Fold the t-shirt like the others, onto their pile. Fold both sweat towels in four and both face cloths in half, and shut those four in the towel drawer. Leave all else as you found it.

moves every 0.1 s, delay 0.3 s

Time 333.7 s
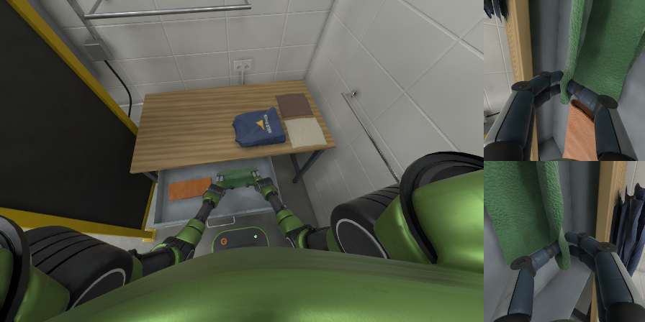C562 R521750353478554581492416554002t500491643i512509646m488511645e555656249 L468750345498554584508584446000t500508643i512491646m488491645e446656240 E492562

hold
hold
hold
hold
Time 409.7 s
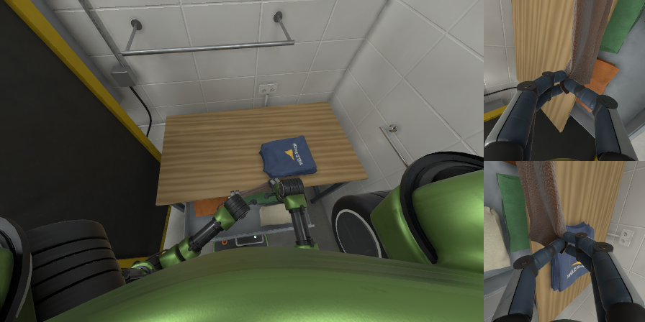C562 R542702321479574564476433570000t500492646i512507647m488507647e561647213 L495703305488572568523568431000t500509644i512494648m488492645e433654226 E492562

hold
hold
hold
hold
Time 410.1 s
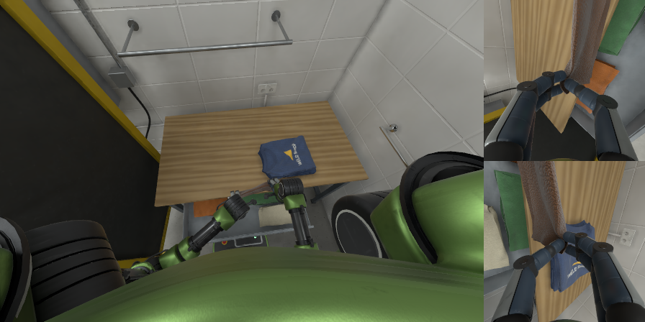C562 R540703320479574563477433571000t500492646i512507647m488507647e558647211 L494703304488573568523568431000t500509644i512494648m488492645e429654224 E492562

hold
hold
hold
hold
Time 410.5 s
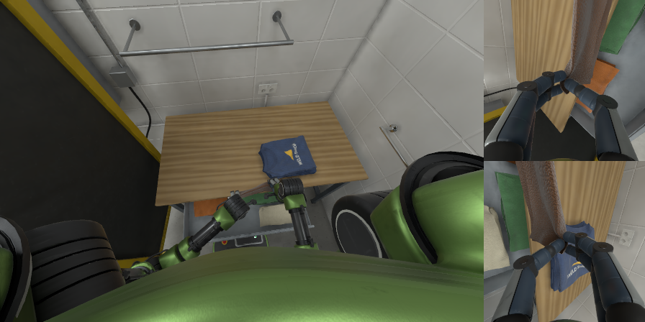C562 R541703321479574564476433570000t500492646i512507647m488507647e560647212 L494703305488573568523568431000t500509644i512494648m488492645e431654225 E492562

hold
R494505490497502500500 L493505496497502499500
R488510482494504500500 L486510493494505499500
R483515474492506500500 L480515490492507498500
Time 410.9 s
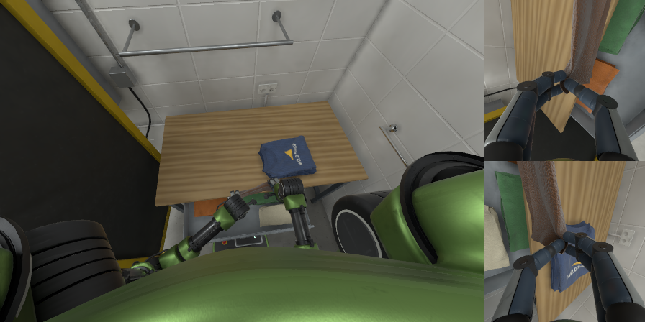C562 R541703320479574563476433570000t500492646i512507647m488507647e559647212 L494703305488573568523568431000t500509644i512494648m488492645e430654224 E492562

R482516471491507499500 L478517487491508498500
R482517470490507499500 L478517485491508498500
R482518471490507499500 L479518484491508499500
R482518471490506500500 L480518483491508499500
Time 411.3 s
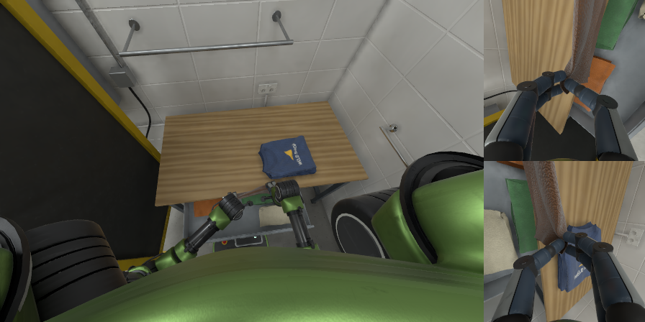C562 R536707314482579559480438576000t500492646i512507647m488507647e565647211 L489707302493577563520563425000t500509644i512494648m488492645e428653220 E492562

R482519471490506500500 L480520482490507499500
R483520471490505500500 L480520481490506498500
R482520472490504499500 L480521480490504498500
R482521472490502499500 L480521478491502498500
